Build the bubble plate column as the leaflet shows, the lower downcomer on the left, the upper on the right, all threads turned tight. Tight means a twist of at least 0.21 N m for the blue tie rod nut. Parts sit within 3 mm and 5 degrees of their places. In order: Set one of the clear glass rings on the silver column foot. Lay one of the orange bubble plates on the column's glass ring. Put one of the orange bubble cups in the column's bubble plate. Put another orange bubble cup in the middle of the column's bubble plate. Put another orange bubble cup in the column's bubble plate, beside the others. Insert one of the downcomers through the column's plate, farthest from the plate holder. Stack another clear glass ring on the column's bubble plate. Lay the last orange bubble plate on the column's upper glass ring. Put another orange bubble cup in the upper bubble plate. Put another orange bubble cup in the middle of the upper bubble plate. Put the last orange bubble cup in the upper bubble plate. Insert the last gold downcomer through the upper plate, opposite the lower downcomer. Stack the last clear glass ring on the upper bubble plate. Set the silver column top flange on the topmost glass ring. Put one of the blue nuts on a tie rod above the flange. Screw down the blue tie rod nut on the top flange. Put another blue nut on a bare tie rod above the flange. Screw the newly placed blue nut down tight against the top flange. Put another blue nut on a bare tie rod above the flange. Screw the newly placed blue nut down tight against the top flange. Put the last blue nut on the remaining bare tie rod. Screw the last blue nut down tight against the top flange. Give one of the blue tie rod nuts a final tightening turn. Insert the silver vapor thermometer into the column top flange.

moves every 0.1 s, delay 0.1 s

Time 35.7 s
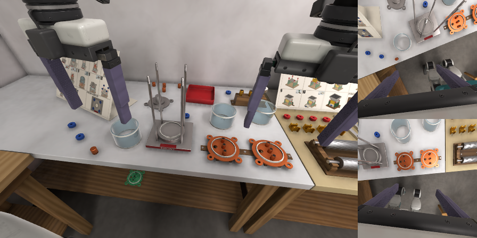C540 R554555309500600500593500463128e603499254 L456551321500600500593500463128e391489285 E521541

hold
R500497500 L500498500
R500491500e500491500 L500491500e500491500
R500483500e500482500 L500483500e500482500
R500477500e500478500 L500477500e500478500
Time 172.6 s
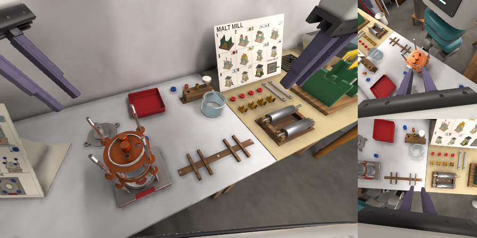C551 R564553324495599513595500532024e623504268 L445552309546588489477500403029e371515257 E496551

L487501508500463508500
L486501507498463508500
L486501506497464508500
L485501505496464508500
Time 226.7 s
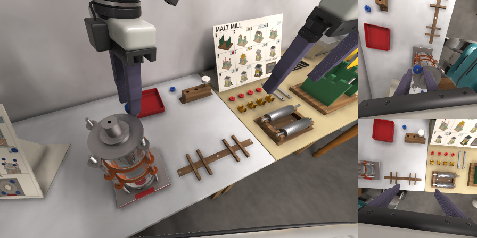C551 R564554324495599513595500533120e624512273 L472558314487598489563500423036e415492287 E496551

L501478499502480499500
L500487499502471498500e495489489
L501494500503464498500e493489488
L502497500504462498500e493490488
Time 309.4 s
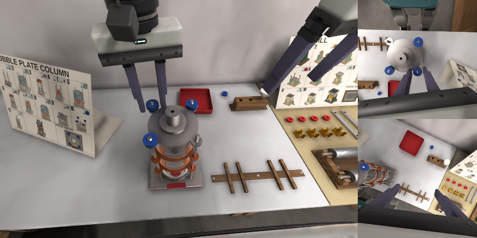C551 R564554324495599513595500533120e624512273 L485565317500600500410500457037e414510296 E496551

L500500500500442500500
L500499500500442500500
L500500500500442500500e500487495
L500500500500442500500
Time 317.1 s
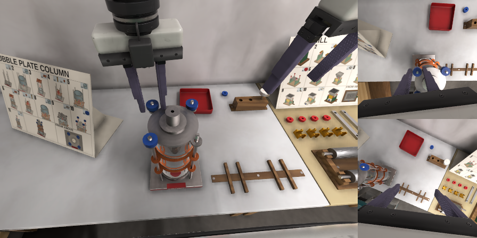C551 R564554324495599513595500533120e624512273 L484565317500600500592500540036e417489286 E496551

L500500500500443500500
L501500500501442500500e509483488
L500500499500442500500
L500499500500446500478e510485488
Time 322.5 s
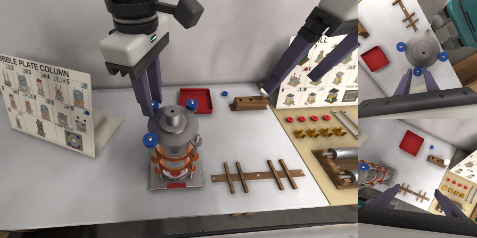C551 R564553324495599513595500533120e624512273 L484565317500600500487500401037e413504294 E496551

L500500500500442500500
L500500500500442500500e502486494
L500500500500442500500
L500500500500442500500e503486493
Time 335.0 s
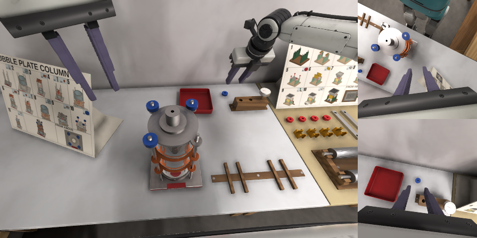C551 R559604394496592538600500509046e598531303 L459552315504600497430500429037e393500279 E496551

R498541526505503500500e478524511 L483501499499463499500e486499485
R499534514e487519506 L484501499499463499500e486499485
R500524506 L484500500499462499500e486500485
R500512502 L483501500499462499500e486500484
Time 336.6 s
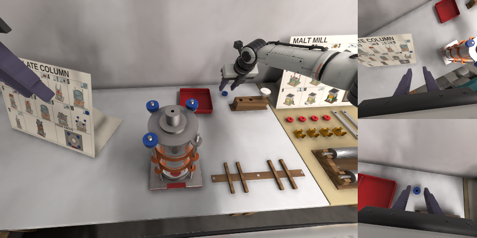C551 R559620401497591542600500506046e591540306 L425554315503599514598500478037e373503253 E496551

hold
hold
hold
R500508500
R500516500
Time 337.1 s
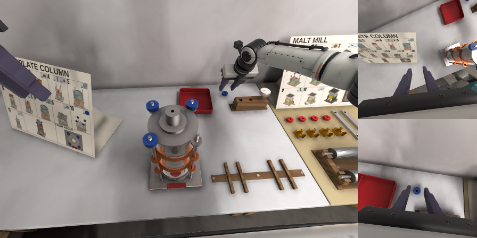C551 R559620401497591542600500506046e590541306 L425553315503599514598500480037e373504252 E496551

R500518500
R500515499 L500500500500499500500
R500508500
R500503500
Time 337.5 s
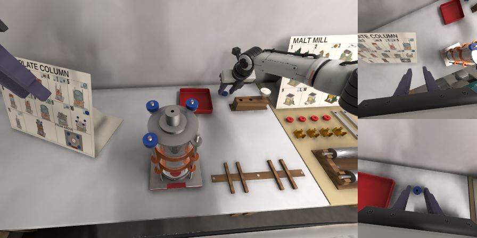C551 R559627401497591542600500506046e589544306 L425553315503599514598500481037e373504252 E496551

hold
R500500500500500500469
R500500500
hold
hold
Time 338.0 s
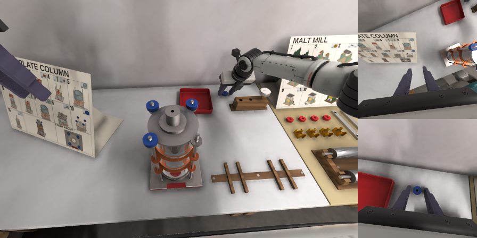C551 R559628401497591542600500506036e589544306 L425553315503599514598500481037e373504252 E496551

hold
hold
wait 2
R500488499500499500500
R499476497500497500500
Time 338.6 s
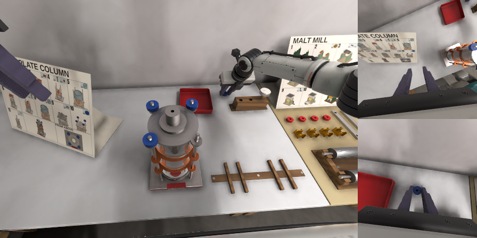C551 R559626401497591542600500507029e590543306 L425553315503599514598500481037e373504252 E496551

R495467490500493500500
R490464481500489500500e522479492
R485463471500485500500e527477487
R480465462499481500500e528480483
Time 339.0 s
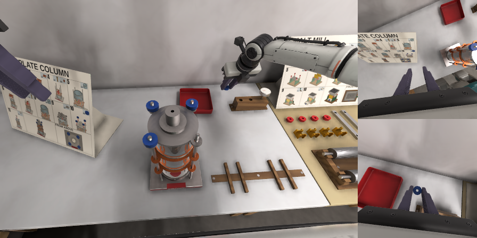C551 R555611393491590542598500522029e600535302 L425554315503599514598500481037e373504252 E496551

R478466458499478500500e526482482
R478467457499476501500 Le501500499
R478467457498474500500
R478466457499473500500 L500500500
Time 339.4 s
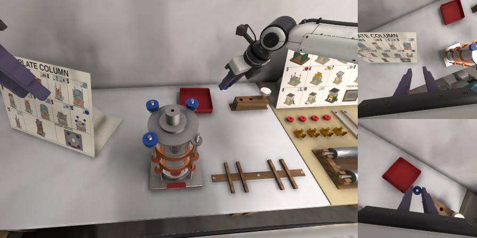C551 R545595374477590536584499555029e610527294 L425553315503599514598500481037e373503252 E496551

R478468457499473500500
R478467458499472500500
R479467457499471500500
R479467457499470500500
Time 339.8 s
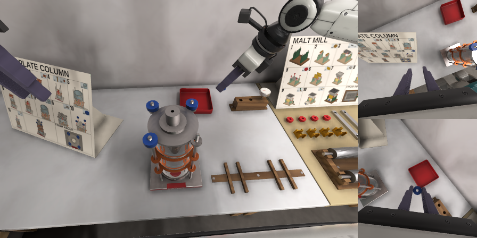C551 R536581356465590524554499584029e615524289 L425554315503599514598500481037e373503252 E496551

R479468456499470500500
R479468456499471500500
R480467456499471500500e495488502
R480466456499472500500e492485504
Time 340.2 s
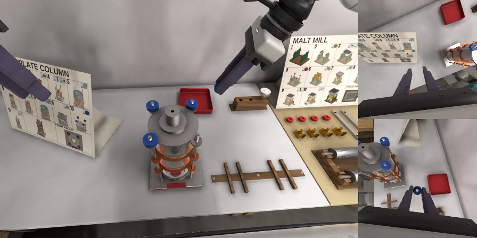C551 R527566337458591506513499599029e614520289 L425554315503599514598500481037e373503252 E496551

R480467456499473500500e490487506
R480468455499473500500e488488508
R480472453499475500500e487488508
R479478452499477501500e486489508
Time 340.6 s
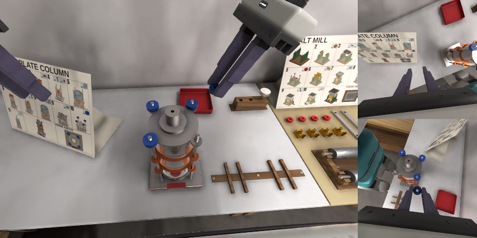C551 R518553317460591490474499597029e609515292 L425554315503599514598500481037e373503252 E496551

R479485452499480501500e487491507
R481491455499484500500e487492507
R485499467500489500500e490496506
R490505479500493500500e494501505
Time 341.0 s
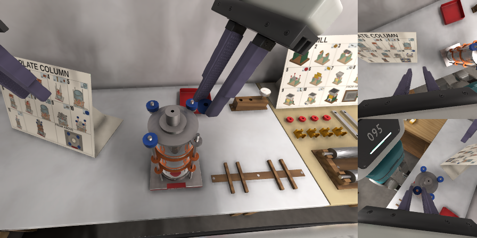C551 R510549298464591480451499587029e604511295 L425554315503599514598500481037e373503252 E496551

R496504490499496501500e498502502
R499501498
hold
hold
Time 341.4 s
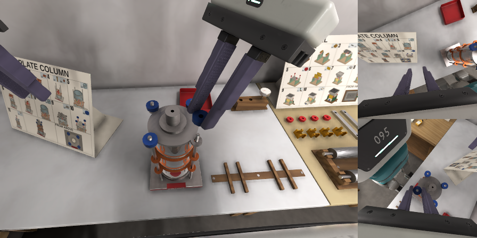C551 R509550296463590478448500585029e603511295 L425554315503599514598500481037e373503252 E496551

R500510498500498500500
R500519497500497500500
R500519498500498500500
R500515499
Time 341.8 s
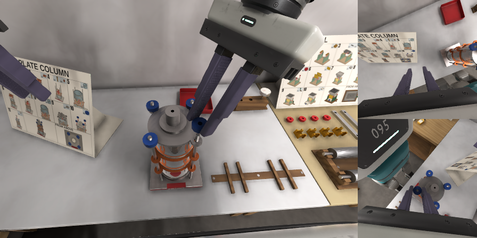C551 R509556295464590477445500584029e604514296 L425554315503599514598500481037e373503252 E496551

R500512499
R500509500
R500505501
hold
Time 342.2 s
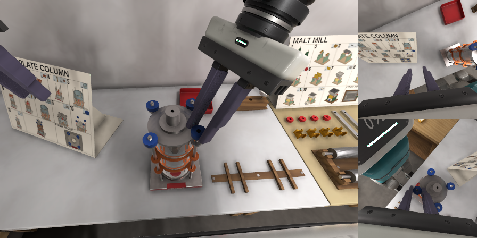C551 R509560295464590477445500584029e604516296 L425554315503599514598500481037e373503252 E496551

R500500500
hold
R500500500
R500503500
R500507500
R500507500
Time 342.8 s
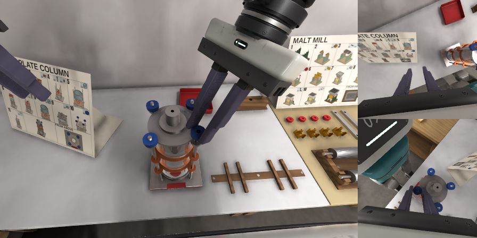C551 R509561295464590477445500584029e605517296 L425554315503599514598500481037e373503252 E496551

R500505500
R500503500
hold
hold
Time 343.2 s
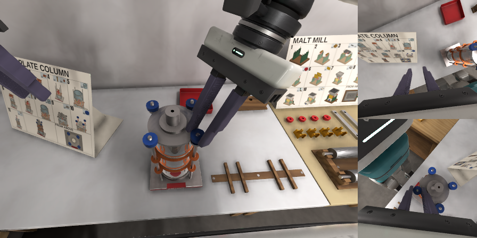C551 R509563295464590477445500584029e605518296 L425554315503599514598500481037e373503252 E496551

R500501500500500499510
R500501500500500499508
hold
hold
hold
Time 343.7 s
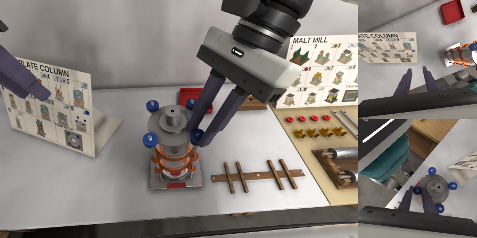C551 R509563295465591477445500584038e604518296 L425554315503599514598500481037e373503252 E496551

hold
hold
hold
R500487500e499490498
R500474500500498500503
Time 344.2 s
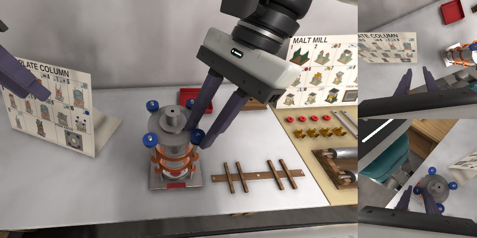C551 R509562295465591477445500584037e604516296 L425554315503599514598500481037e373503252 E496551

R500474499502488498500
R501481498504477495500
R502489498506469494500
R503495499508465494500e469490512
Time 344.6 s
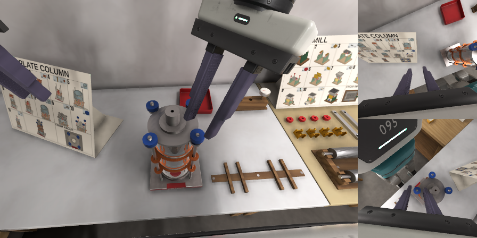C551 R509552294475593474427500568040e595511300 L425554315503599514598500481037e373503252 E496551

R503498500509463495500e471491510
R503497501510463496500
R501498501511463498500e480486502
R500500501511463499500e487482497
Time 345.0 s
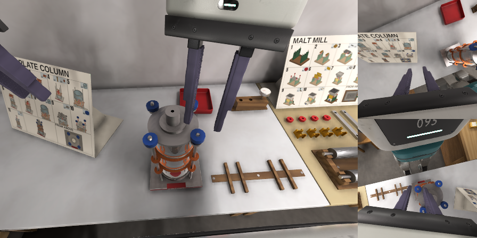C551 R510551294496598479402500518040e584507303 L425554315503599514598500481037e373503252 E496551

R500501501510463501500e492483495
R499503502510463502500e497491497
R498508502509467503500
R497513501507473503500
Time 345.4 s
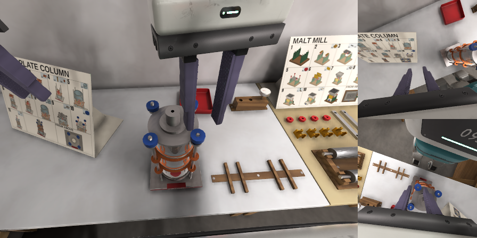C551 R510552295502600495407500463040e581503303 L425554315503599514598500481037e373503252 E496551

R498518501504484502500
R499520500
R500514499
hold
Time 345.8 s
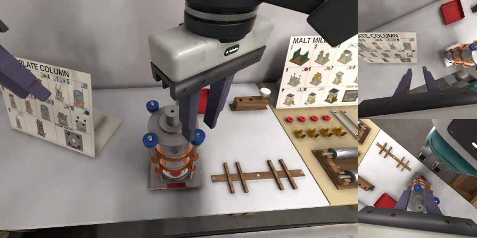C551 R509559295500600500417501445040e582508305 L425554315503599514598500481037e373503252 E496551

hold
hold
R500507501e502501500
R500514501499500500475e503504501
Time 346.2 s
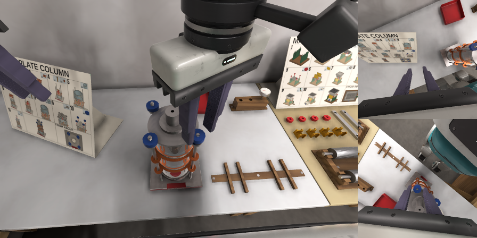C551 R509561295500600500416500445040e582508305 L425554315503599514598500481037e373503252 E496551

R500510500
hold
hold
R500500500
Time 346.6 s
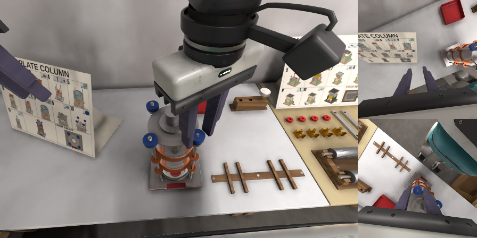C551 R509564295500600499416500445029e583509305 L425554315503599514598500481037e373503252 E496551

hold
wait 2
R500500500500524500500
R500500500500549500500
R500501500501557500500e504482491
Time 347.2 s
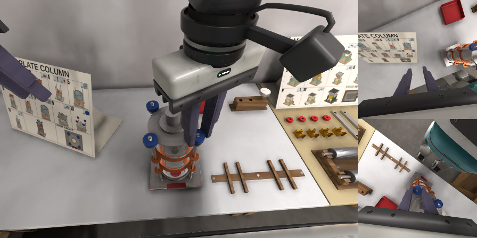C551 R509564295500600499405500468029e583507304 L425554315503599514598500481037e373503252 E496551

R500501500501558500500
R500501500500558500500
R500501500500557500500e501483491
R500501500500558500500
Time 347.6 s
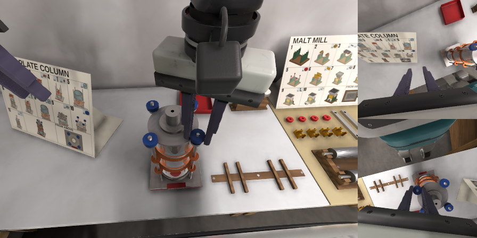C551 R509564295500600500415500553029e584499300 L425554315503599514598500481037e373503252 E496551

R500501500500558500500e500482489
R500501500500558500500
R499501500500558500500e498482488
R499501500500557500500
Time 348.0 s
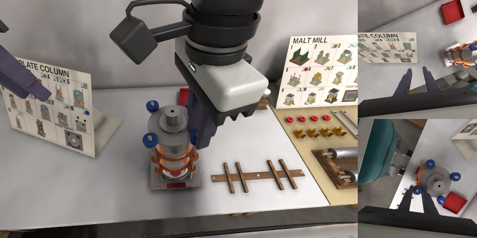C551 R509564295500600500487500599029e584491295 L425554315503599514598500481037e373503252 E496551

R499501500500557500500e497481486
R499501501499558500500
R499501501500558500500e496481485
R500501501500558500500
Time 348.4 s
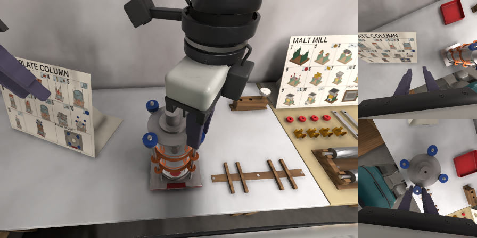C551 R509564295500600500568500573029e583483289 L425553315503599514598500481037e373503252 E496551

R500501501500558500500e494480482
R500501501500558500500
R500501501500558500500e491481480
R500501501500557500500e493487487
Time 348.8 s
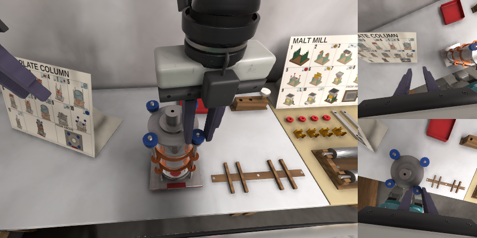C551 R509564295500600500600500493029e580474280 L425554315503599514598500481037e373503252 E496551

R500501501500557500500e497496496
R500501501500558500500e499500500
R500501501500554500510
R500501501500533500508
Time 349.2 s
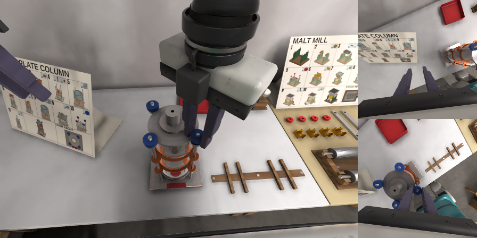C551 R509564295499600500559500419029e578472278 L425554315503599514598500481037e373503252 E496551

R500501501500511499500
hold
R500499500500496500500
R500499499500475500500
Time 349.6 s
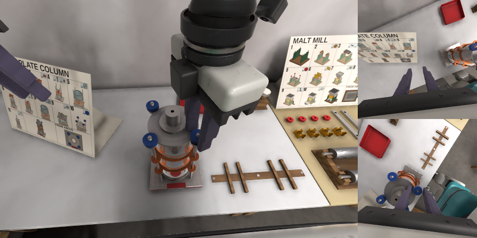C551 R509564295500600500542500409037e578472277 L425554315503599514598500481037e373503252 E496551

R501500499500453500500
R500501501500444501500
R500500501500442500500e508520519
R500500500500442500500
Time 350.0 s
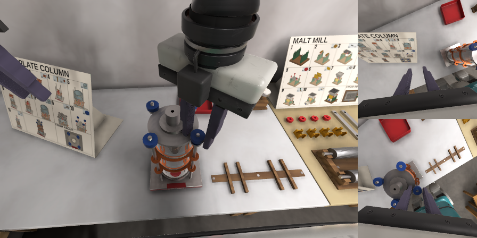C551 R509564295499600500591500458037e582480286 L425554315503599514598500481037e373503252 E496551

R499500500500442500500e505519516
R500501500500442500500
R500500500500443500500e503518514
R500500500500443500500
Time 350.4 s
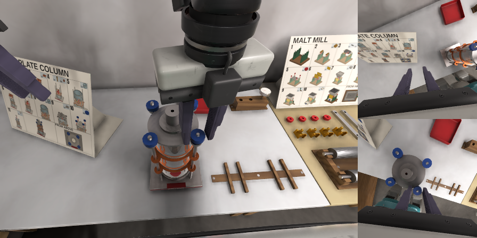C551 R509564295500600500590501544037e584489293 L425553315503599514598500481037e373503252 E496551

R500500500500442500500e501517513
R500500500500442500500
R500500500500442500500
R500501500500442500500e499517510
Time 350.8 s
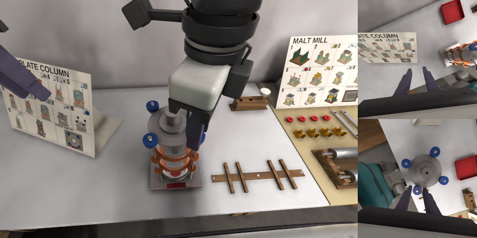C551 R509564295500600499523501597037e584498299 L425554315503599514598500481037e373503252 E496551

R500501500501442500500
R500500499501442500500e498515508
R500500500500443500500
R500500500500443500500e497515508
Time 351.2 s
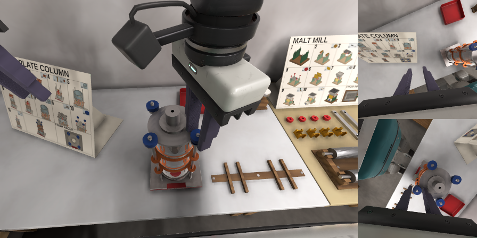C551 R509564295500600500439500580037e584504303 L425554315503599514598500481037e373503252 E496551

R500500500500442500500
R500500500500442500500
R500500500500442500500e496515506
R500500500500442500500e497511504
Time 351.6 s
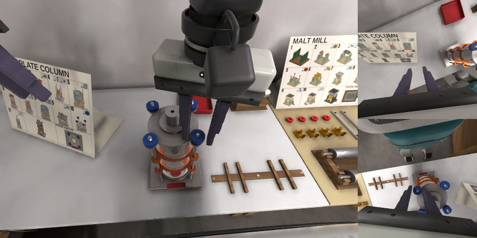C551 R509564295500600499400500504037e582512306 L425554315503599514598500481037e373503252 E496551

R500500500500442500500e499502501
R500501500500442500500e500502501
R500500500500442501500e501498499
R499500500500442501500
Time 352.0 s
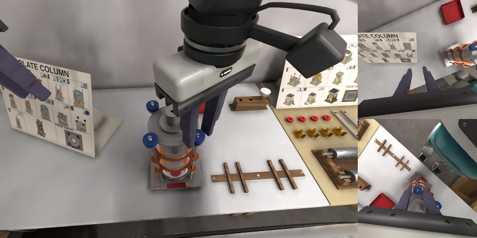C551 R509564295500600500434500425037e582513306 L425554315503599514598500481037e373503252 E496551

R500500500500447500478e497508503
R500501500500467500500
R500500500
R500500500500498500500
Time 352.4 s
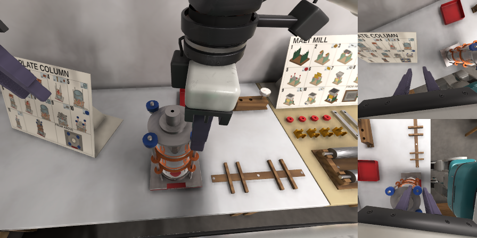C551 R509564295500600500491500400029e581515307 L425554315503599514598500481037e373503252 E496551

hold
hold
hold
hold
R500500500500525500500
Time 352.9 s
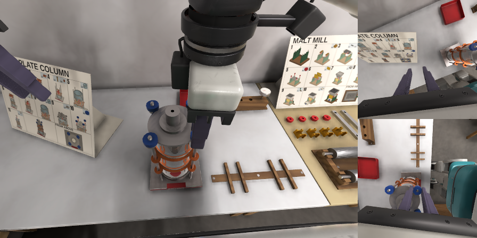C551 R509564295500600500491500400027e581515307 L425554315503599514598500481037e373503252 E496551

R500500500500550500500e504486495
R500500500500558500500
R500500500500558500500
R500500500500558500500e504483492
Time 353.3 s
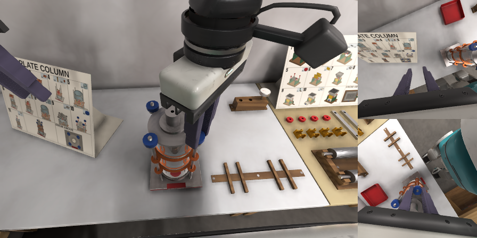C551 R509564295500600500421500438027e583510305 L425554315503599514598500481037e373503252 E496551

R500500500500558500500
R500500500500558500500e503483492
R500500500500557500500
R500500500500557500500e502483491
